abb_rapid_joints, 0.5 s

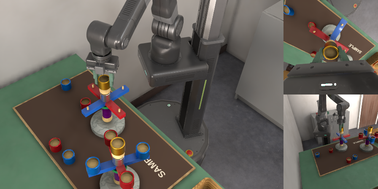R joints -48 26 89 0 65 164, 408 289 276, 0 0 -100, -90 44 0, 47. Torso joints 489. Base. Camera 516 1183 1147, -19 -66 -73, -97 26 2
MoveAbsJ [-47.9,25.7,89.5,0.0,64.5,164.2], vmax, fine, tool0;
g_MoveTo 47.1;
Set_torso [489.3];
Set_base [0.0,0.0,0.0];

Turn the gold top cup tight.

MoveAbsJ [-48.0,25.9,89.4,-0.1,64.6,163.0], vmax, fine, tool0;
g_MoveTo 62.1;
Set_base [-0.2,0.0,0.0];
